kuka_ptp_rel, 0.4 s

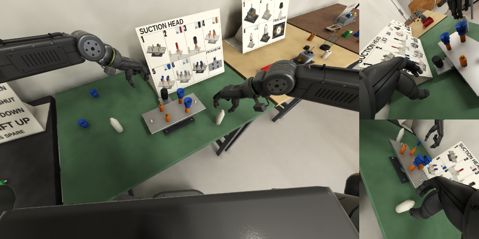R joints 106 72 -114 127 88 -43 0, 431 -195 104, 0 0 -100, 59 81 0, 38, tips 13 14 104, 20 65 105, 5 65 105, -9 34 55, -18 33 50. L joints 105 47 -110 98 107 -42 -7, 552 127 142, -3 -7 -100, -61 79 -3, 41, tips 12 -12 104, 20 -66 105, 5 -66 105, -9 -34 54, -19 -34 48. Torso joints 703. Base. Camera 124 -5 510, 54 -4 -84, -7 -100 0

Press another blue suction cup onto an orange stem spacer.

R: GRIP(38.0)
L: PTP_REL {A1 -2.37, A2 6.30, A3 -0.60, A4 -5.51, A5 -2.02, A6 0.03, A7 -1.42}
L: SET_ring({ring_x 0.0, ring_y 0.1, ring_z 1.1})
L: SET_little({little_x 0.2, little_y -0.1, little_z 1.0})
